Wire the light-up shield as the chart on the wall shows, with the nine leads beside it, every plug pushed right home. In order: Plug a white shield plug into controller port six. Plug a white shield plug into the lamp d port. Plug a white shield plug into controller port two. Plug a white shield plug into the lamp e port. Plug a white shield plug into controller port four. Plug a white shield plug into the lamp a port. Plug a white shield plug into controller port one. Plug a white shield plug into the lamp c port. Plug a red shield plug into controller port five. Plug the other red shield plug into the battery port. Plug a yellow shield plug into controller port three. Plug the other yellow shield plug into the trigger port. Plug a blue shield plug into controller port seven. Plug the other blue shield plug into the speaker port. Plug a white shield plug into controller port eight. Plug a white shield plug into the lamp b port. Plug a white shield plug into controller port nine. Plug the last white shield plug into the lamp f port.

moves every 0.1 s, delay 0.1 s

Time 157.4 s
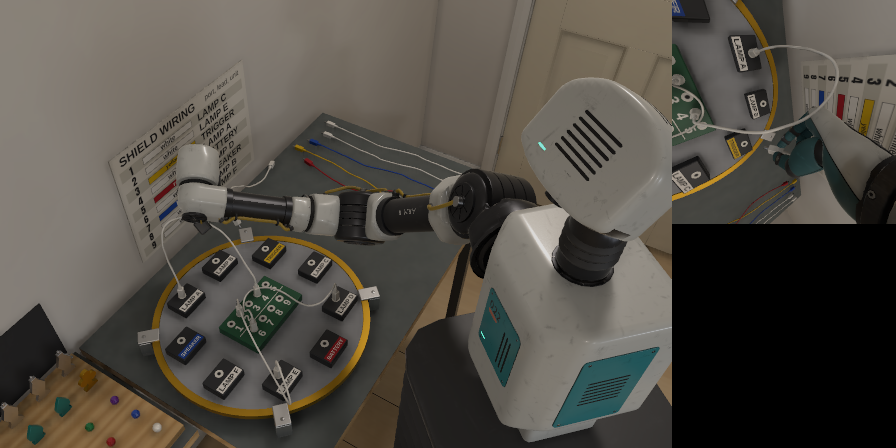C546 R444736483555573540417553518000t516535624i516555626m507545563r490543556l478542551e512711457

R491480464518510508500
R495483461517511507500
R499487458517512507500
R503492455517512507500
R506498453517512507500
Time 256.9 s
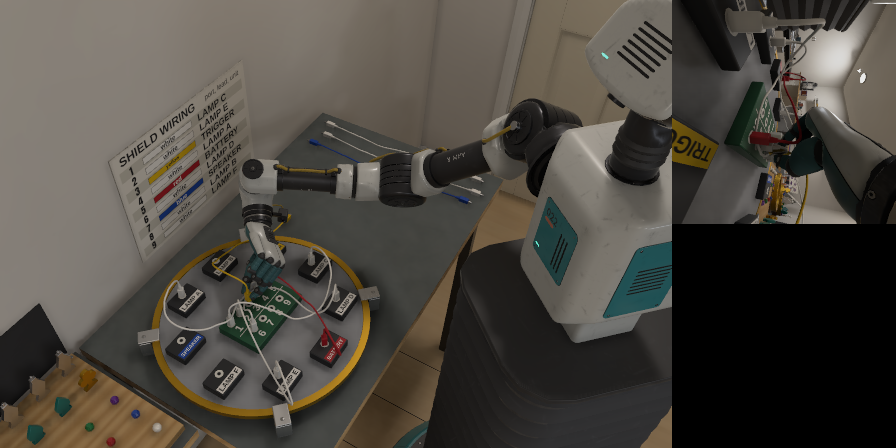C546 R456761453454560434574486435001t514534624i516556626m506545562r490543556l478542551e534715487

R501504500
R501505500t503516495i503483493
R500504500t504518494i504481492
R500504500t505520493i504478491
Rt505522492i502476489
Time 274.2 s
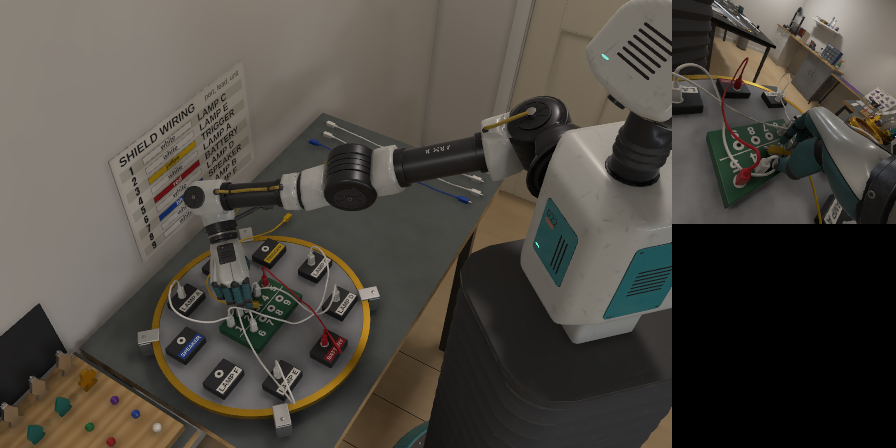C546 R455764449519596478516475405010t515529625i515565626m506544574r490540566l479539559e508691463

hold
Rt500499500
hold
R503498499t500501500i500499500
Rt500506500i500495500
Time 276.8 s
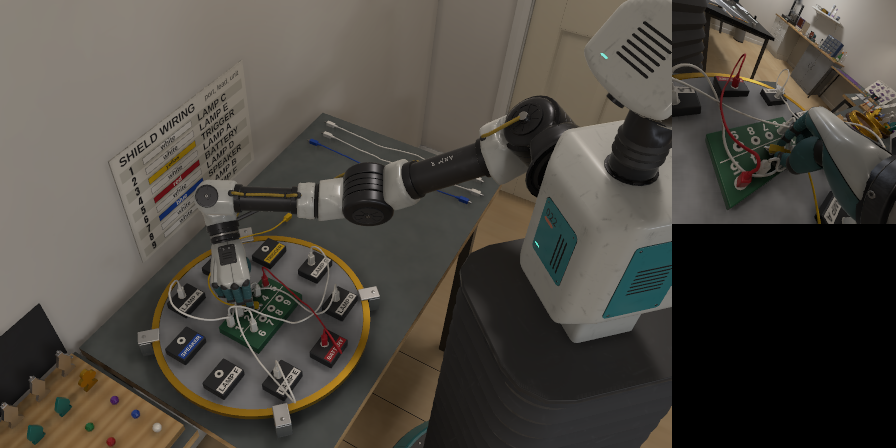C546 R455764448517597483511481403000t514537625i517557626m506545564r490541557l478541551e516705466

R507498494507510502500
R505499495505507501500
Rt504527488i503475488
Rt503519493i502483493m500500502r500499502l501499502
Rt502503498i500498498m500499504r500499504l501499503
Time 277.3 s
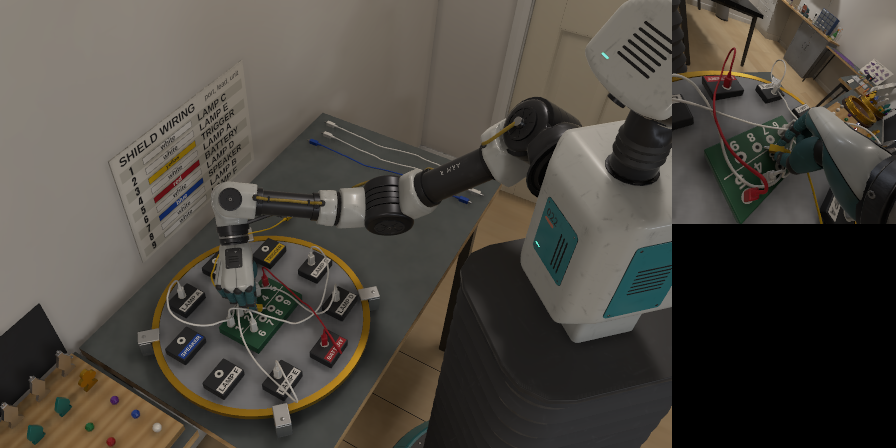C546 R457764447513598488500488401000t514537625i518557626m506545563r490543556l478542550e526715470

R501498499t502493500i498507500m500499509r500498508l501498505
Rt501492500i498508500m500499506r500499506
Rt500493500i497508500m500500505r500499505
Rt500494500m500500505r500500504l500500502
Rm500501505r500500505
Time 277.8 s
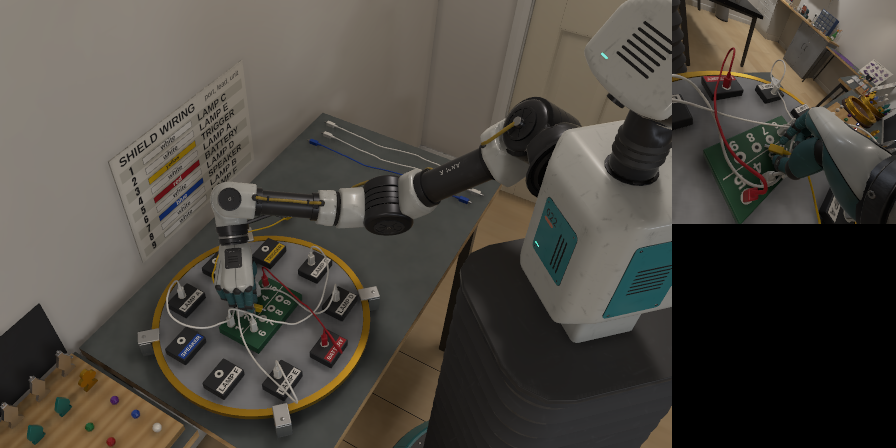C546 R457764447514598488500488401010t515529624i515565625m506543571r490540564l479540556e526715470

Ri499502500m500501506r500500505l500500502
Rt501498500l500500502
Rt501499500i499500500m499501503
Ri500498500
Rm499500500r499500500l500499501
Rt501500500i500498500r499500499
hold
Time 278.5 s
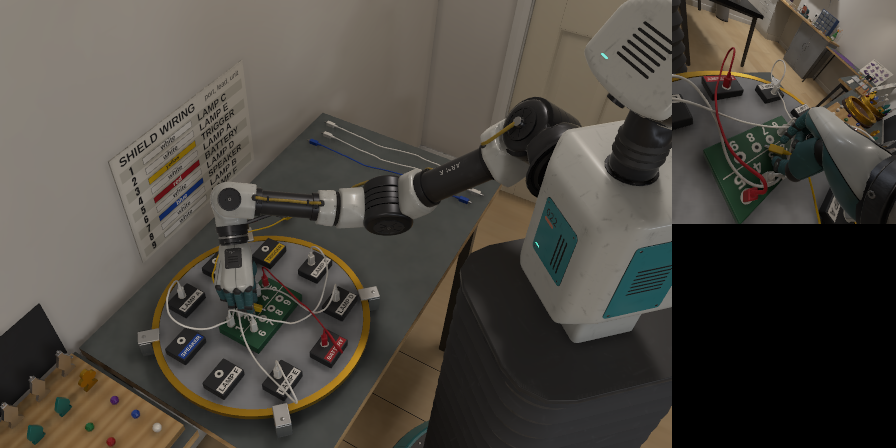C546 R457764447514598488500488401012t515528624i515565625m506544577r490540569l478539559e526715470

Ri500499500m500500499r500500499
R501499500t501500501r500500498
Rm500500499
Rt501500501m500500498r500500498
hold
Rm501501498r501500499
hold
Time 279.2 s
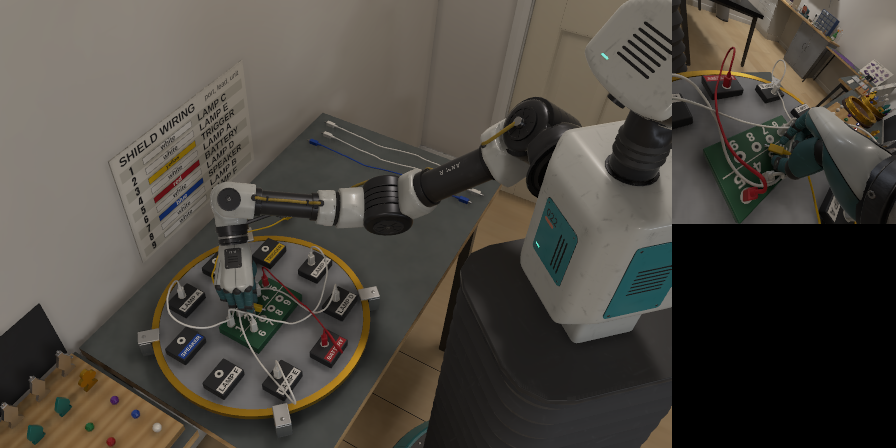C546 R457764447513598488500488401010t516529625i515564625m506543575r490540566l478539559e526715470

R501499500500500497500t500500499
R499499500500499493500
R498499500500498490500
R498499500499498489500
R499499500499498490500m499500501
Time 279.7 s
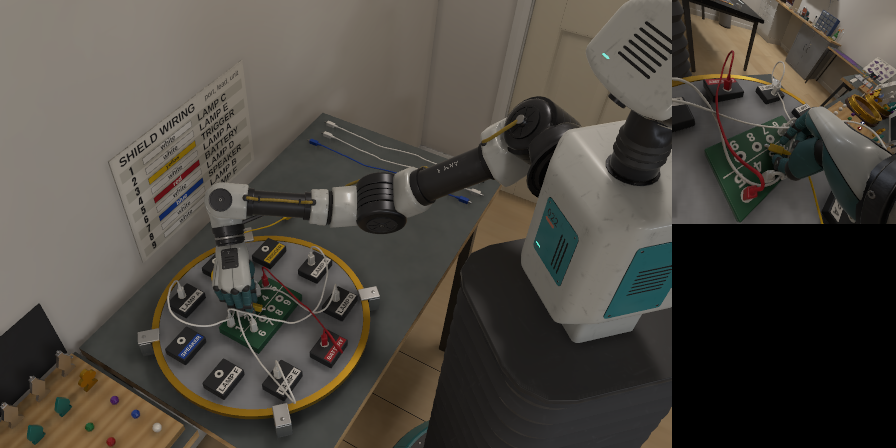C546 R457764447521597488500488401009t516530624i515564625m507544573r491540566l478539560e521711467

R501498500500498493500
R502498499t499498501r499500500
Rm500499501
hold
Rt499499500
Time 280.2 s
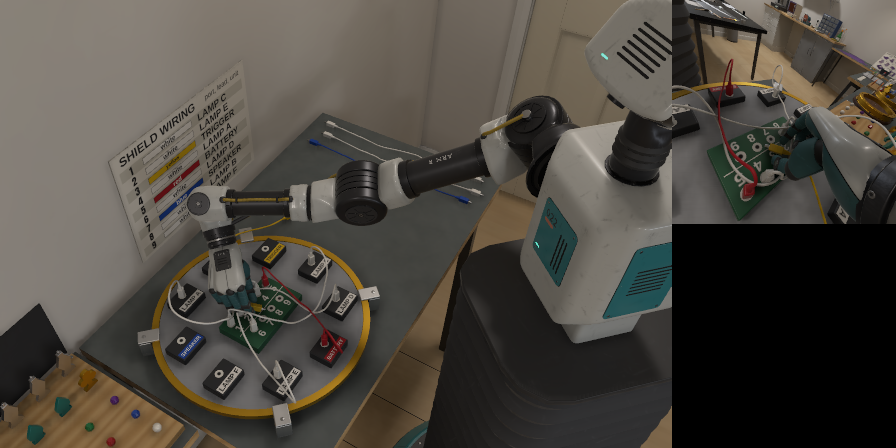C546 R456764447530595488502487401010t516529625i515564625m506544574r490540566l478539560e512700463

Rt498500500
hold
Rt499506500i500495500
Rt500506500
Rt501506500i501495500
Rt501506500i501495500
Rt500501500
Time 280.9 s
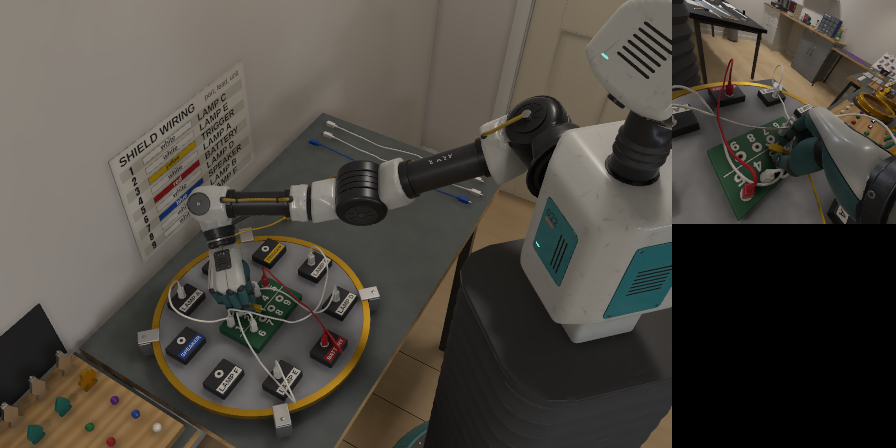C546 R456764447530595488502487401003t515534625i516560626m506543575r490540566l478539560e512700463

Rt501510497i502490497m500500499r500500499l501500499
Rt502521492i503480492m500500497r500500497l501500497
Rt503529488i505473487
Rm500500497r500500497
Ri505474488m500500497r500500497l501501497
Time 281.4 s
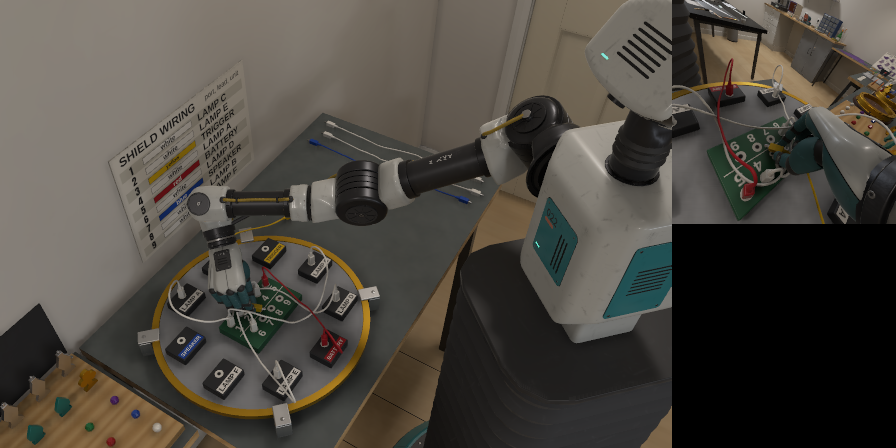C546 R456764447530595488502487401000t515536625i516557626m506543572r490540564l479539557e512700463

Rm500500497
R502498499m500500497r500500497
Rm500500497r500501497l500500498
hold
Rm500500497r500501497l500500498
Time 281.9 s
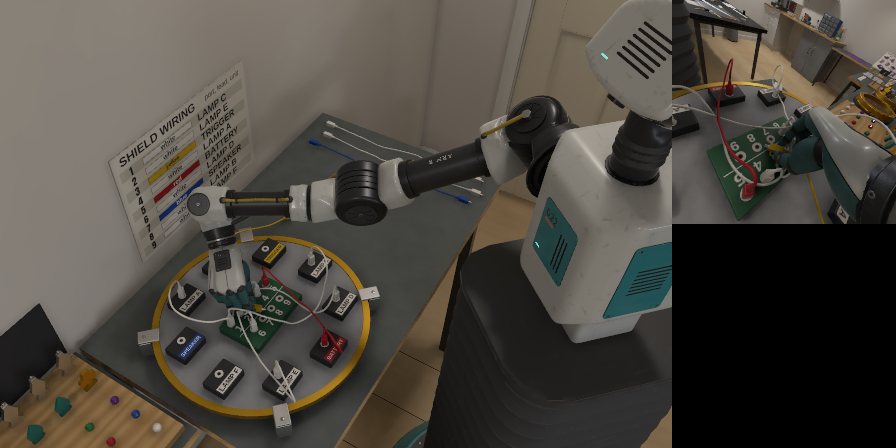C546 R456764447530595488502487401000t515536625i516557626m506544568r490541560l479540554e512700462

R502496499
R502494499499500501500
R501489500499499503500m500500497r500501498l500501499
R501484500498498505500
R502481500497497507500
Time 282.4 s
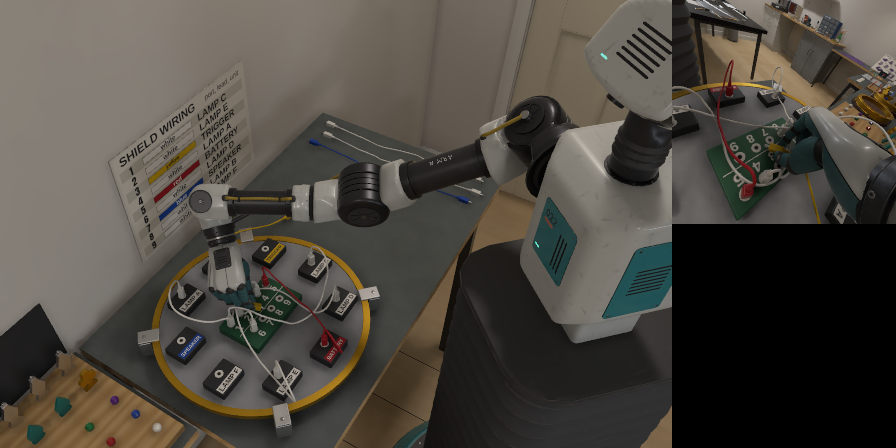C546 R456763447528595487503486401000t515536625i516557626m506544565r490542557l479540552e514702463

R504481501496495509500m500501498r499501499l500501499
R505483501496494513500
R505486501495492515500
R505490501494492516500
R504491501493491517500
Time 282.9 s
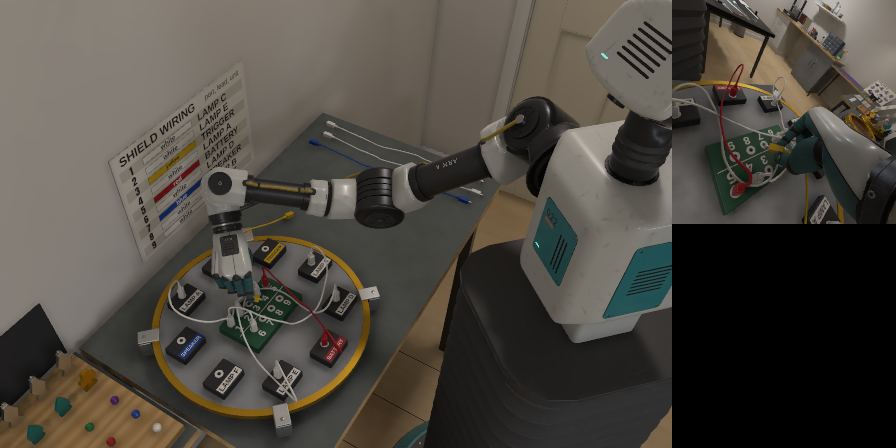C546 R456756448511598483515482403000t515537625i516557626m506545562r489543556l478542551e522711470

R504492501493491518500
R504492502493491518500
R504493502493491518500
R504494502493491518500
R503495503493491518500
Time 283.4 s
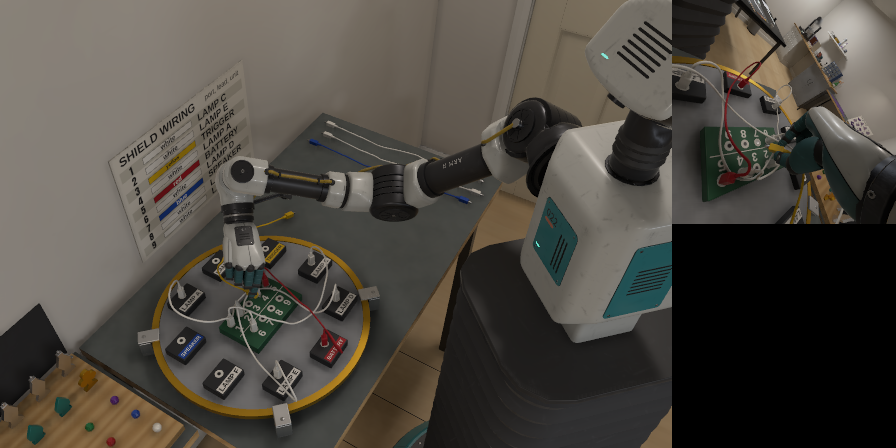C546 R457753448486595473535479409000t515537625i516557626m506545562r489543556l478542551e529715478

R503496504494491518500
R503497504494490518500
R504498504494490518500
R504498504493491518500
R503498505493491518500
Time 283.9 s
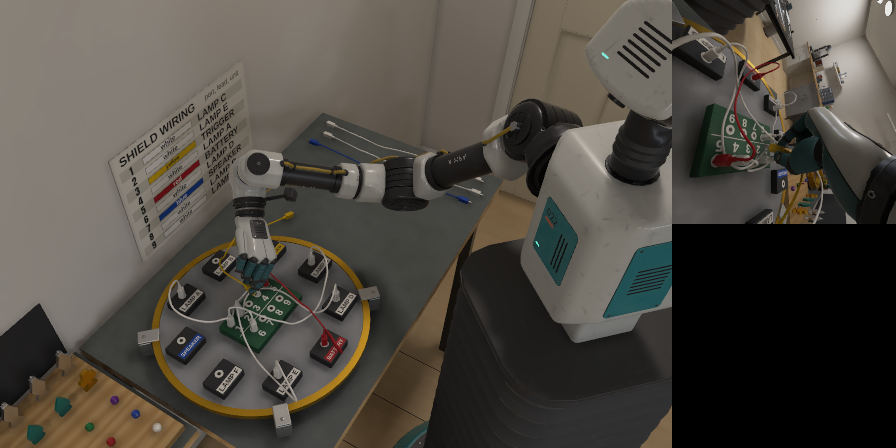C546 R457751450465585460554483417000t515537625i516557626m506545562r489543556l478542551e536716486

R503498505493491518500
R502498505493491518500
R502501504493491517500
R501504504494491517500
R501509503495492515500
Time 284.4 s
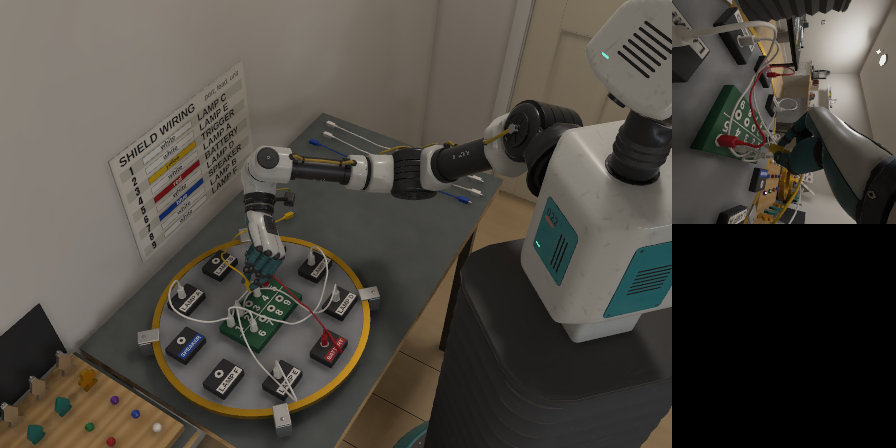C546 R457751452450567445569492428000t515537625i516557626m506545562r489543556l478542551e541716493

R500513503496494513500
R500513501497496509500
R500513500498498505500
R501508499499499502500
R501505500
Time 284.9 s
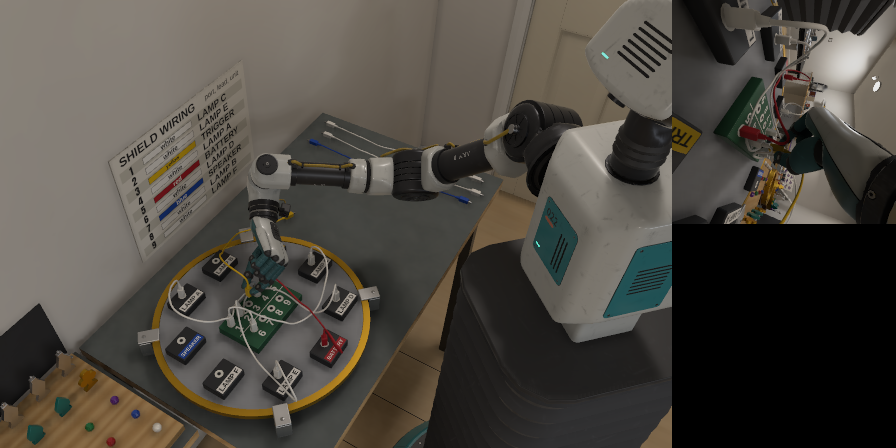C546 R456757453445555438575500434000t515537625i516557626m506545562r489543556l478542551e541717493

R501501500
hold
hold
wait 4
R500500499
R500502499
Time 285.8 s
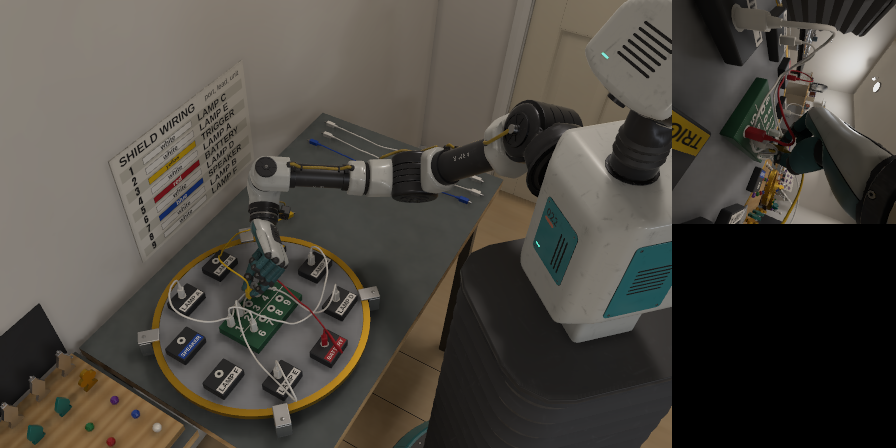C546 R456758453445555437575500434000t515537625i516557626m506545562r489543556l478542551e541717492

R499504499500500499500
R498505499
R497505499
R496503499
R495501499
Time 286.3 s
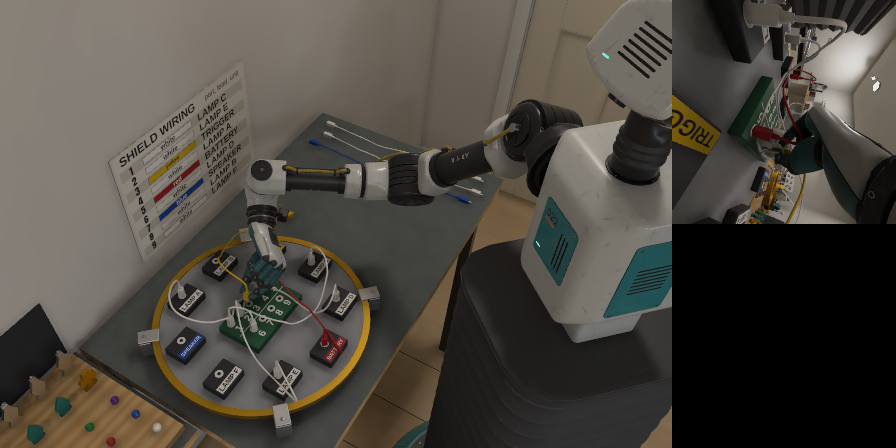C546 R455760453445556437575499434000t513537624i516557626m506545562r489543556l478542551e539717490

R493499500
R493498499
R494498500
R496498499
hold
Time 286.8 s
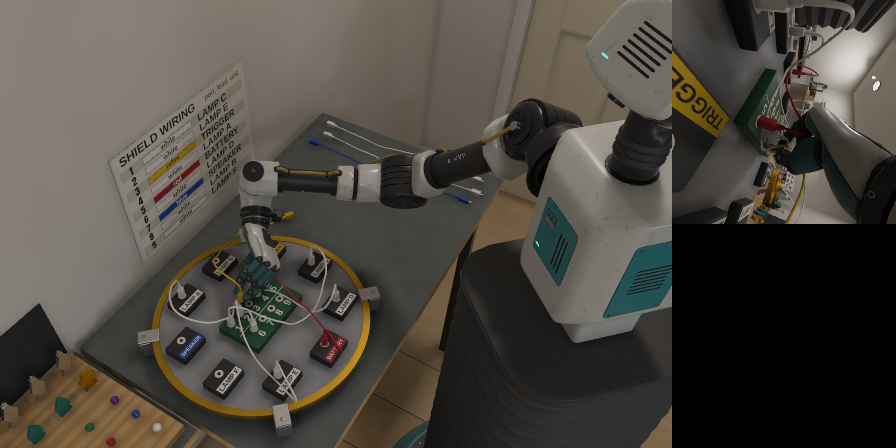C546 R452761453445556437575499434000t513537624i516557626m506545562r489543556l478542551e535715487

R503497499
R508497499
R510497500
R511497499
R509496499
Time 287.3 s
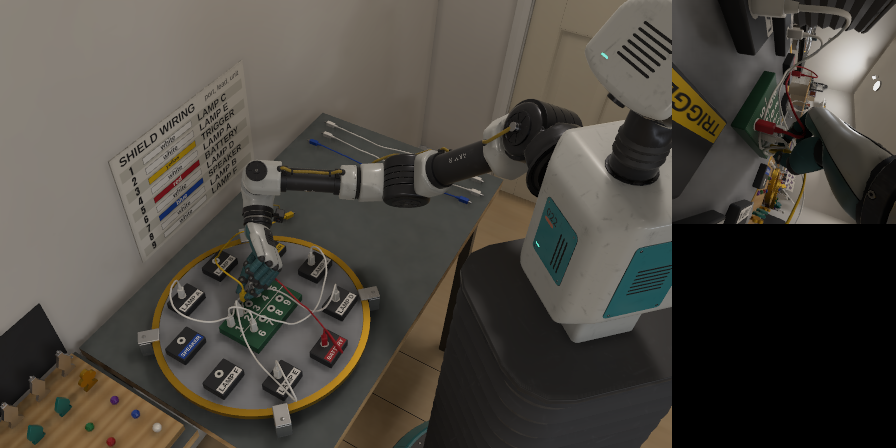C546 R454761453445556437575499434000t513537624i516557626m506545562r489543556l478542551e536716488

R507496498
hold
hold
hold
hold
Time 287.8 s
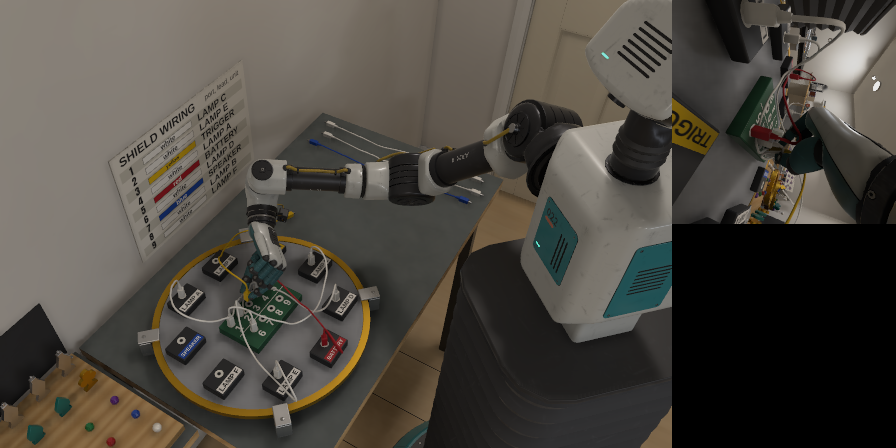C546 R455760453445556437575499434000t513537624i516557626m506545562r489543556l478542551e539717490

hold
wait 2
R501498500499500498500
R501499500498500496500
R501501500496500494500
R501503500496500494500
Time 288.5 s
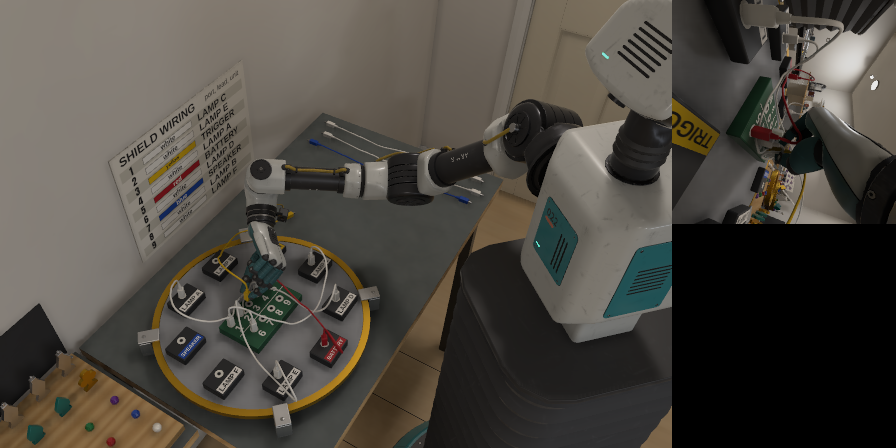C546 R455760453447556437575497434000t513537624i516557626m506545562r489543556l478542551e538716489

R501504500
R501505500499500498500
R501505500
R500505500
R500504500
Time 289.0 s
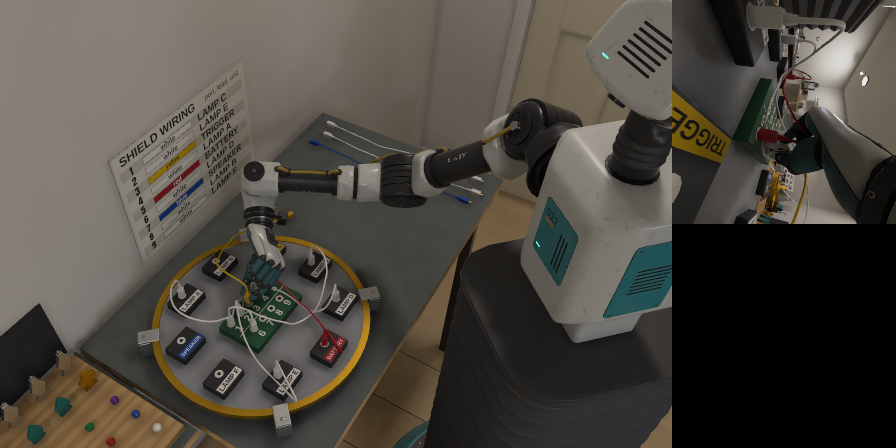C546 R455762453450556434575489434000t513537624i516558626m506545562r489543556l478542551e535715487

R500504500
hold
hold
hold
hold
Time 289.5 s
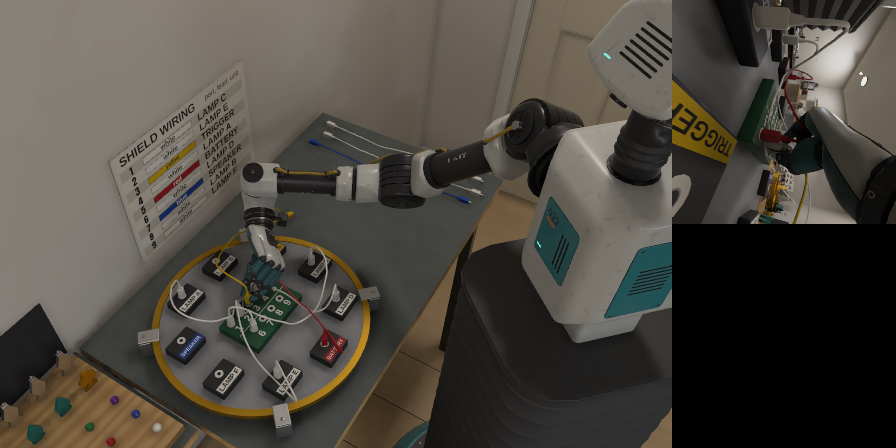C546 R455763453450556434575489434000t512538624i516558626m506545562r489543556l478542551e534715486

R500503501
R499505501
R498506501
R498507500
R498508500
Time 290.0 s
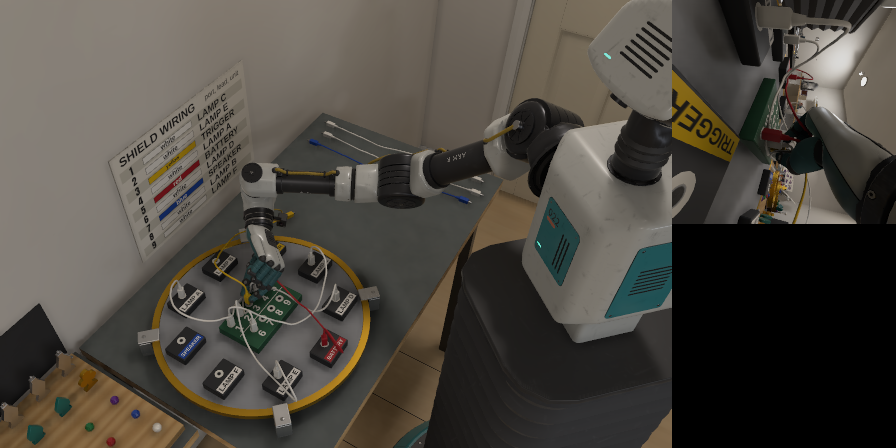C546 R455763453450556434575489434000t512538624i516558626m506545562r489543556l478542551e533714486

R499509499
R500508499
R501507499
R501505500
R502505501
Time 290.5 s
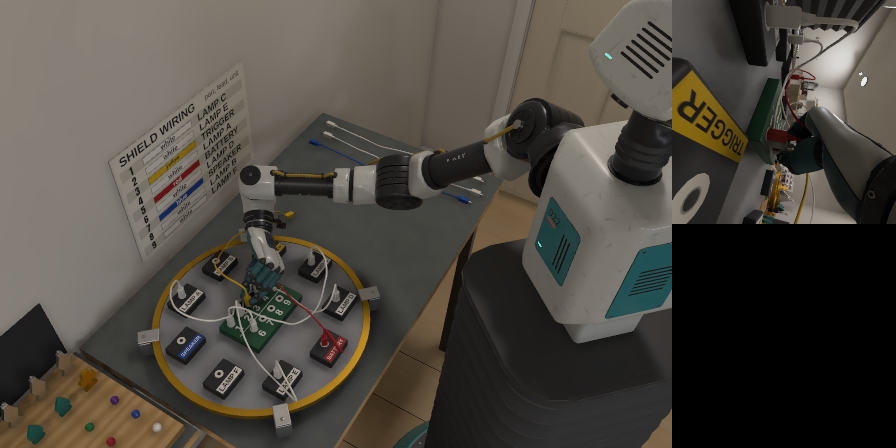C546 R455765453450556434575489434000t510539624i516559626m506545562r489543556l478542551e532714485

R501505502
hold
R499505503
R498505503
R498506502
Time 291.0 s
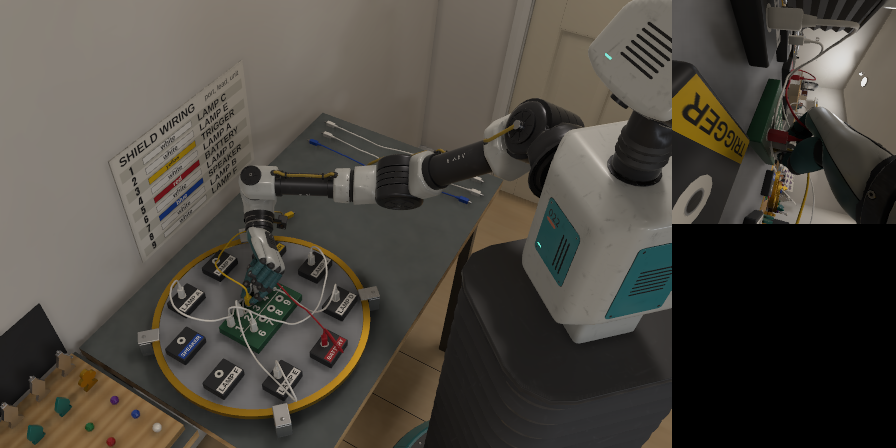C546 R455765454450556434575489435000t510540623i515560626m506545562r489543556l478542551e532714485

R498506500
R498506499
R499506498
R499506499
R500506500
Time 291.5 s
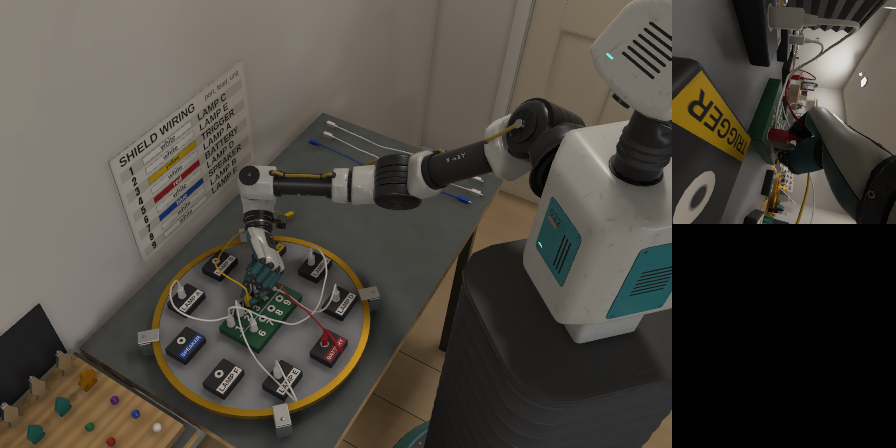C546 R455765454450556434575489435000t510540623i515560626m506545562r489543556l478542551e531714484

hold
hold
hold
hold
hold
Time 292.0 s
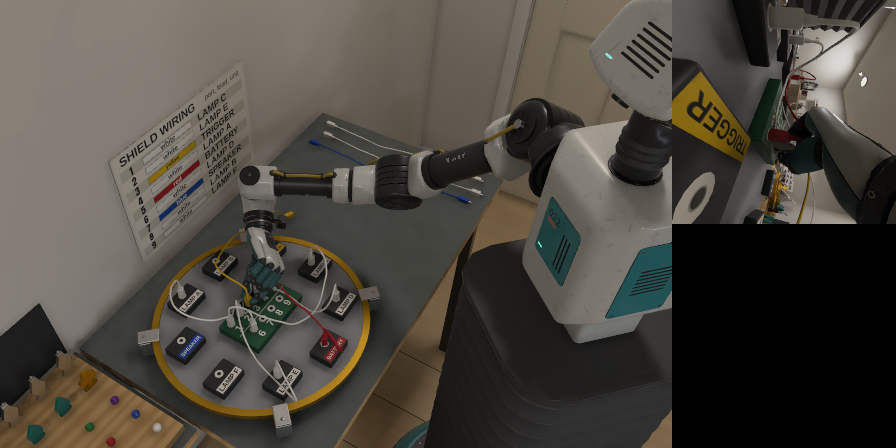C546 R455765454450556434575489435000t509540623i515560626m506545562r489543556l478542551e531714485

hold
R501502500t508522490m500500501
R501500500t507514495i504480492m500500502r500499502l500499501
R501499500t506499499i501495497m500499504r500499504l501498505
R501499500t505490501i499504499m500499510r501498508l501497506
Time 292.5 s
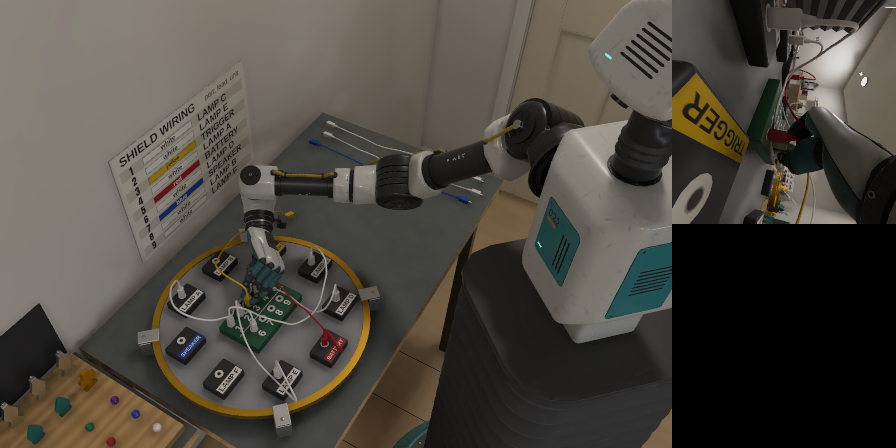C546 R455765454450556434575489434000t510540623i516560626m506545563r490542556l478541551e532714485

Rt504489501i498505499m500499507l501499507
Rt503489501m500500506r500500504
Rt502491501i499503500m500500505r500500502
R502498498i500501500m500501506r500500502l500500501
R502497499t502495501m500501506
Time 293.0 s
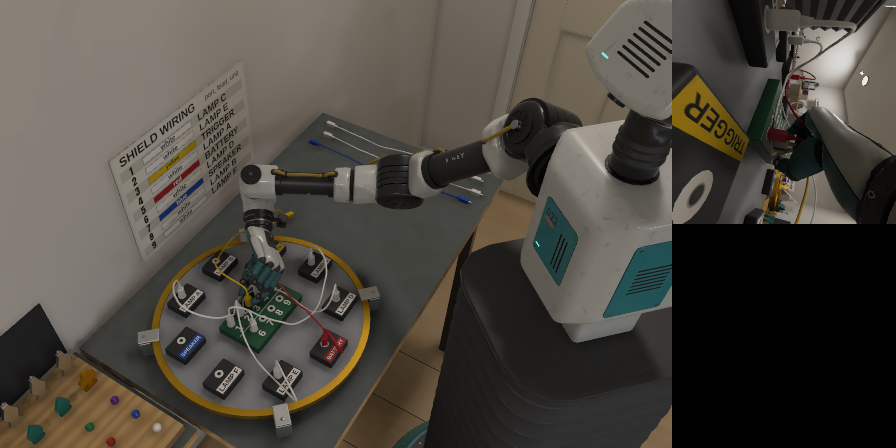C546 R455765454450557434574489434010t515529624i515565625m506543571r490541564l479539559e533715486

R503496501i500499500m499502506
R505493504m499502505
R507488506t501499500
R508481509m500501502
R508472510t499503500m500500499
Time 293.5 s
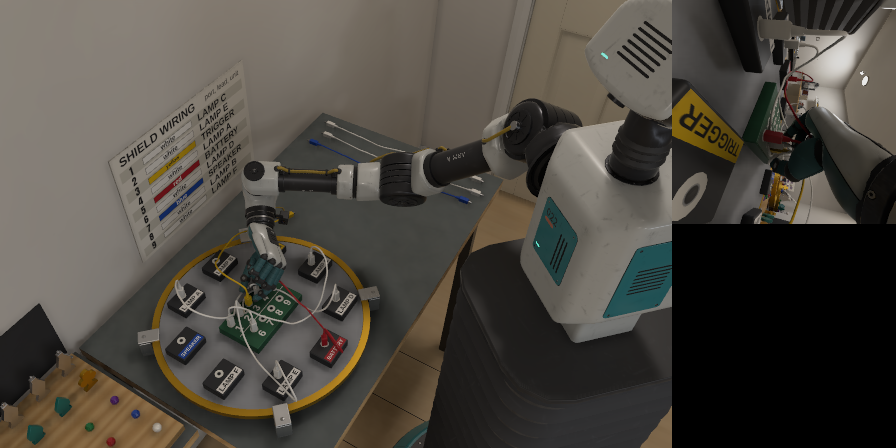C546 R456763455450557435574489434015t516525625i515565625m506544578r490541566l478539559e535715488

R508463509t499504500
R507456506m500499498
R505450503t499502500m500500498
R503445501m500500498
R502444500500500500500m500499498
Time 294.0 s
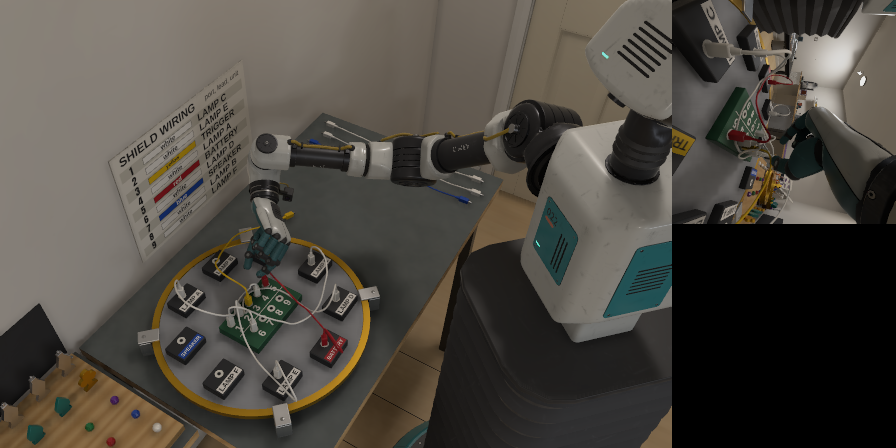C546 R459746459450557435574490434011t516528625i515565625m506544577r490541566l478539559e541711499

R501446500500501500500
R499452501502504498500m500499499
R497461503503507497500
R494474505505511495500
R491483508506514494500
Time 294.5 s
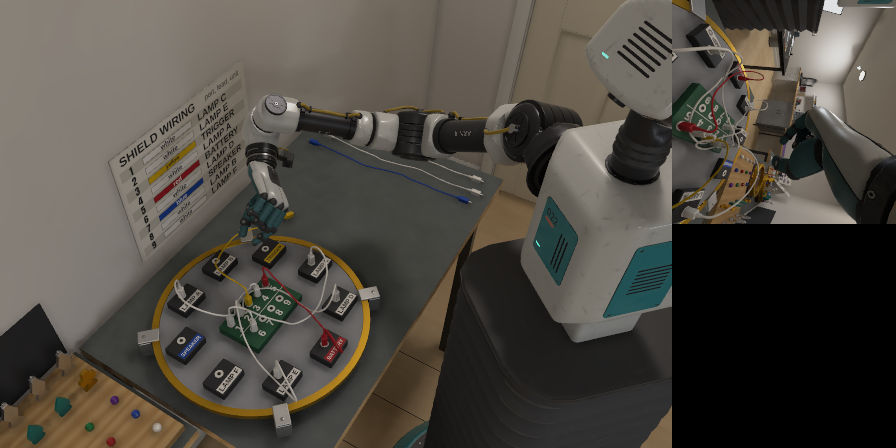C546 R458724460448560439571490430011t515529625i515565625m506544575r490541566l478539559e542702508

R488491510507517493500
R487494511507519493500
R488496511507520493500
R489497512506520493500
R490498512506520493500
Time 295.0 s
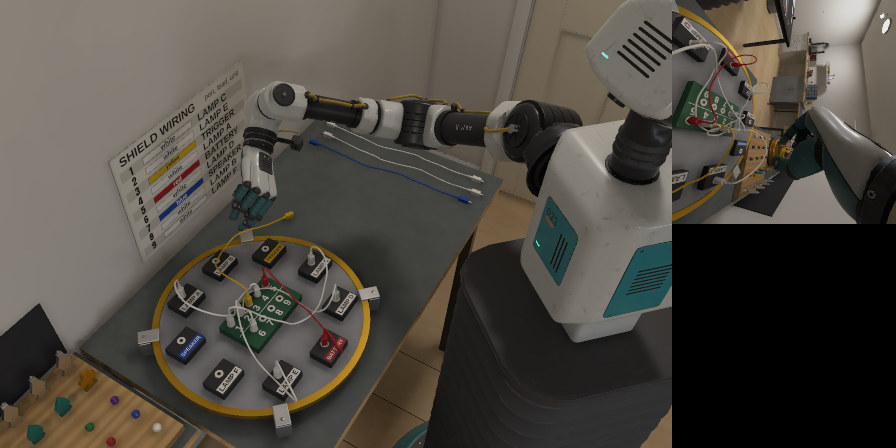C546 R453720466442571460549491413011t515529625i515565625m506544575r490541566l478539559e544699512

R490499512506521493500t500499500i500501500
R491501512506521494500
R492502512505521494500
R494503512505521494500
R495504513505521494500
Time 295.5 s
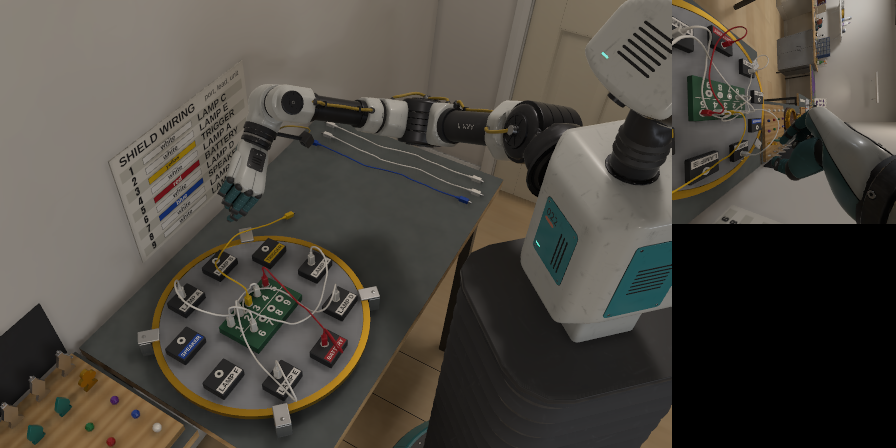C546 R448721473442580487517496402012t515528625i515565625m506544575r490541566l478539559e546699513

R496505513505521495500
R496506513505521495500i500501500
R497506513505521496500
R498508513505521496500
R499507514505522497500
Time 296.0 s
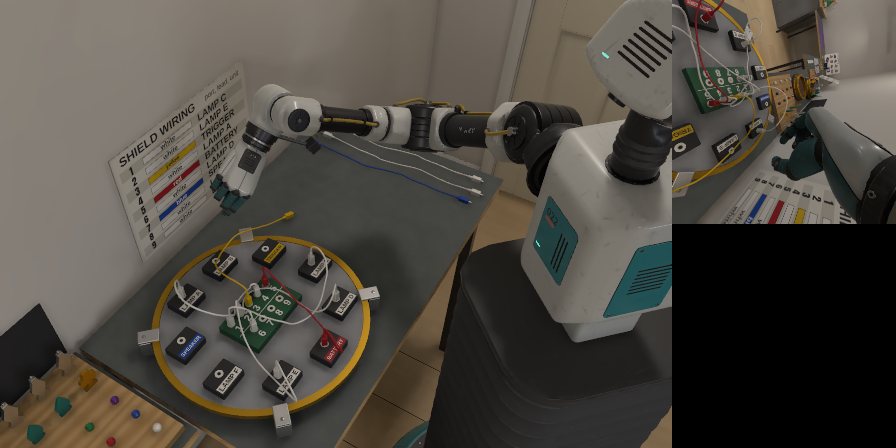C546 R446724481449585511483503401012t515528625i515566625m506544575r490541566l478539559e547702512

R500506513504521497500
R500503509503514498500
hold
R501499500
hold
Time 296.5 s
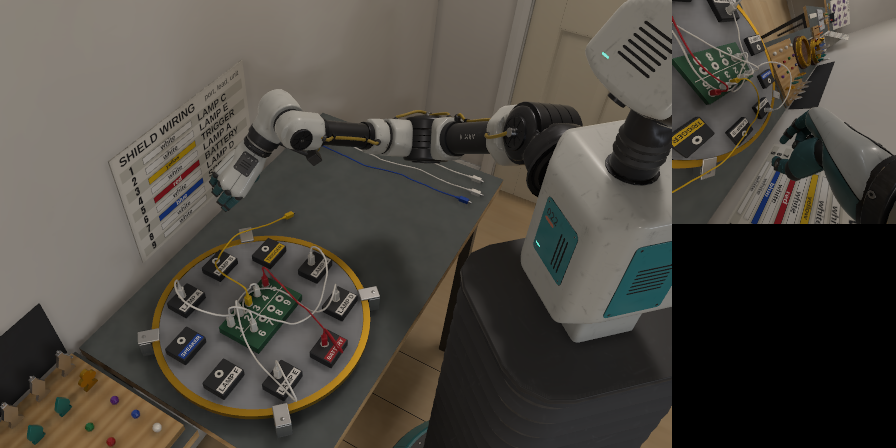C546 R446727487458586528458510410012t515528625i515566625m506543575r490541566l478539559e548706509

hold
R501501505502508500500
R501504510503516499500
R503506514504521499500
R503505515504522499500
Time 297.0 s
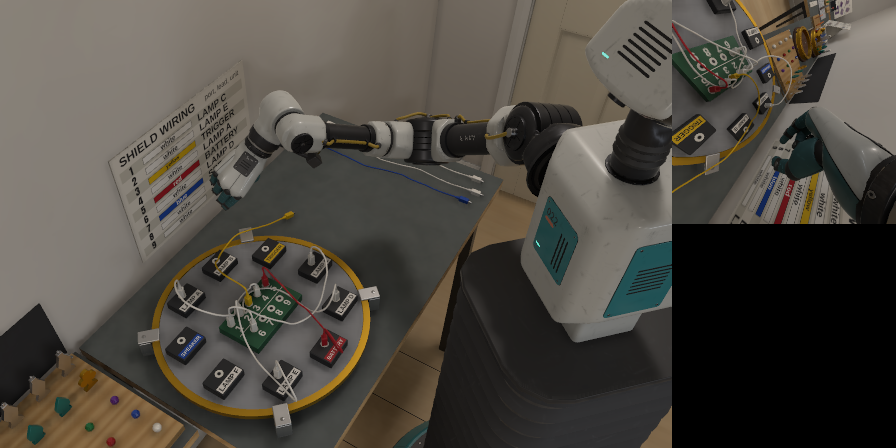C546 R446728489461586533451511414012t515528625i515566625m506543575r490541566l478539559e548708508

R504504516505522499500
R504504515504522499500t500499500i499501500
R506504515504522499500
R506503515504522500500
R507503516504523500500i500501500
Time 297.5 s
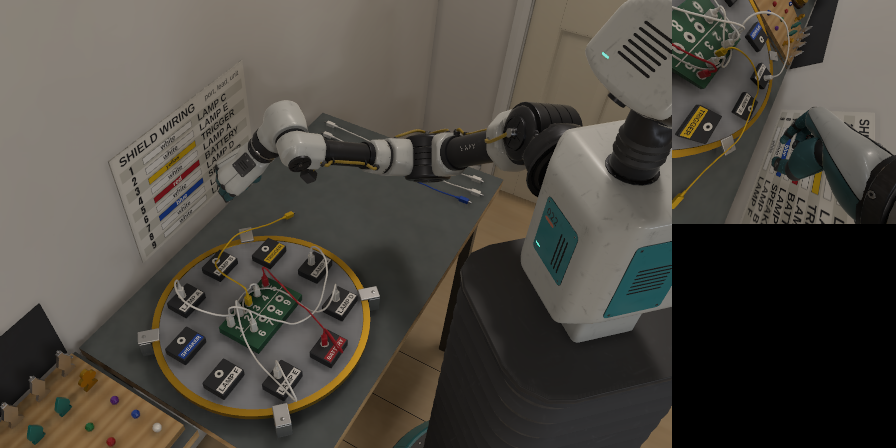C546 R448731497478584549424517437013t515527625i515566625m506543575r490541566l478539559e548714502

R507503515504522500500
R508504515504522499500
R508504515504522499500
R508504515503522499500
R509505515503523499500
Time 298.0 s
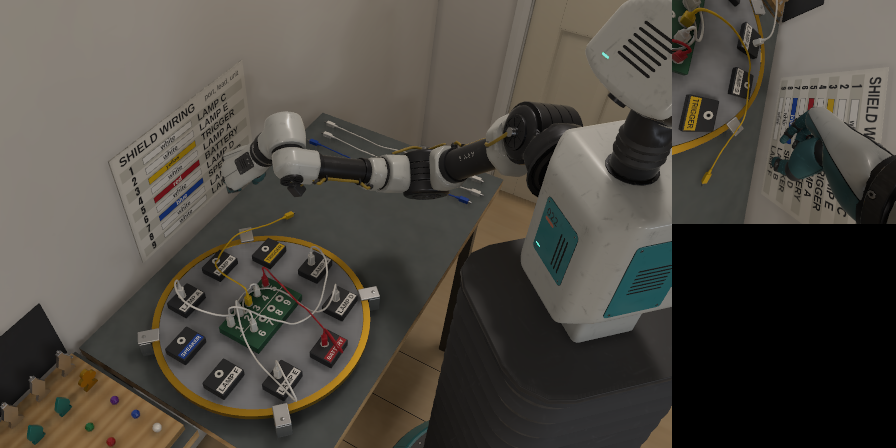C546 R452733505498581558407520469013t515527625i515567625m506543575r490541566l478539559e546719495

R509505515504522499500
R509506514504522498500
R508506514504522498500
R508506514503522499500
R508506514504522499500
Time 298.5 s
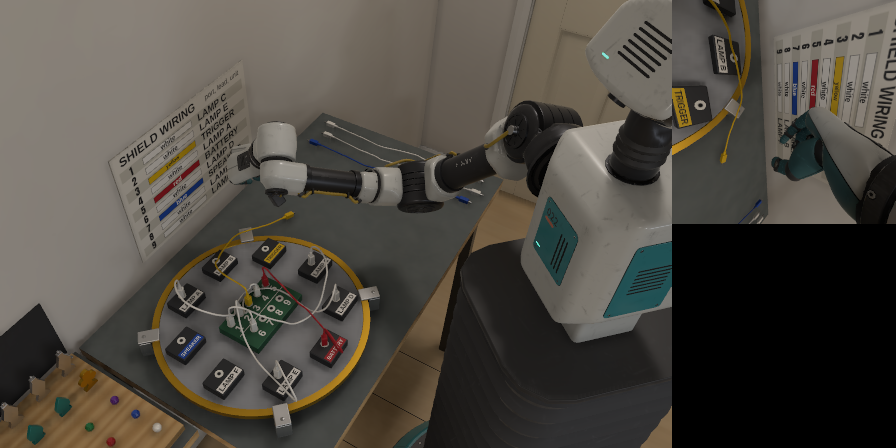C546 R457736513521578558403523504013t515527625i515567625m506543575r490541566l478539559e543721488

R509507514504522499500
R509507513505522499500
R510506513505522499500
R510506513506522499500
R510506513506521499500
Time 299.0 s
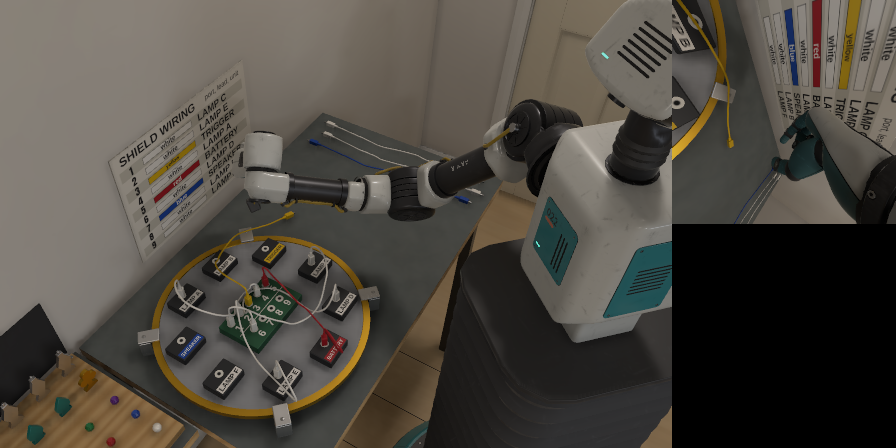C546 R461740519542574552411523540013t515527625i515567625m506543575r490541566l478539559e538720482

R509510511507519500500
R508514509507517500500
R507523506506514500500
R505529505504510500500
R504536502
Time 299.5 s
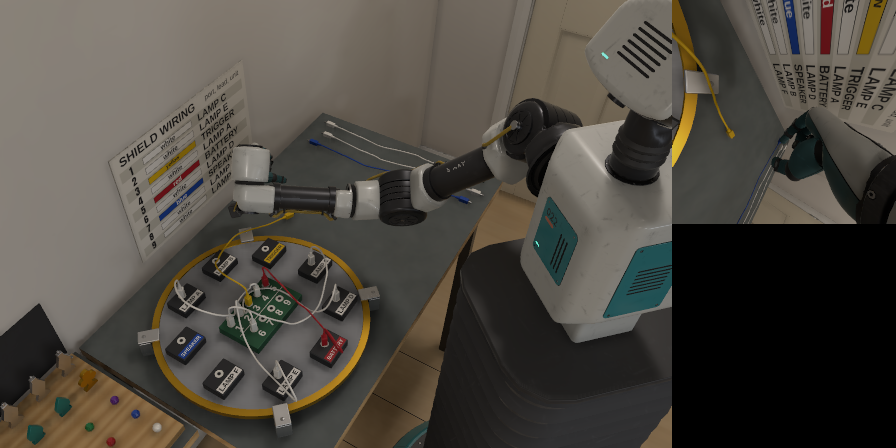C546 R465746524557569544427518566013t515527625i515567625m506543575r490541566l478539559e533719478

R503538501501502500500
R502533499
R502526499
R501515499
R502508500
